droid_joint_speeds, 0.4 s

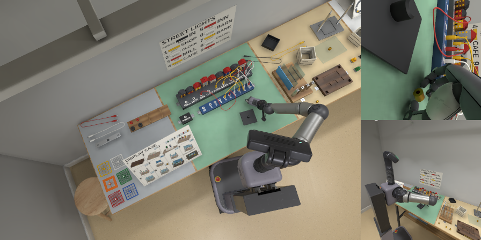R joints 89 54 45 107 -4 25 -123, 496 -171 1, 43 -27 -86, 53 85 0, 17, tips 14 19 90, 14 59 92, 5 36 62, -9 33 55. Torso joints 817. Base. Camera -15 272 1687, 28 3 -96, -20 -98 -9

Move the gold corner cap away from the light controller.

[0.50, -0.46, -0.69, -0.53, 0.86, -1.26, 0.29, 0.79, 0.000, 0.000, 0.000, 0.000, 0.000, 0.000, 0.000, 0.000, 0.000, 0.000, 0.000, 0.000, 0.000, 0.000, 0.000, 0.000]
